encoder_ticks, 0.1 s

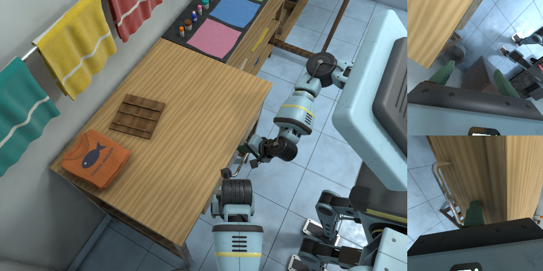R joints 106 16 -109 105 25 -82 16, 536 -28 736, 70 -2 -71, 71 0 70, 0. L joints 111 57 -75 120 89 -98 0, 447 260 890, 1 -1 -100, -88 -48 0, 90. Torso joints 349. Base. Camera 393 494 1811, 25 -41 -88, -87 -49 -2
3259,2227,809,3246,2330,1113,2232,0,3315,2698,1195,3413,3057,932,2053,90,349,0,0,2048

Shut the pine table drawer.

3259,2226,811,3232,2330,1122,2226,0,3315,2697,1195,3410,3057,933,2051,90,349,0,0,2048
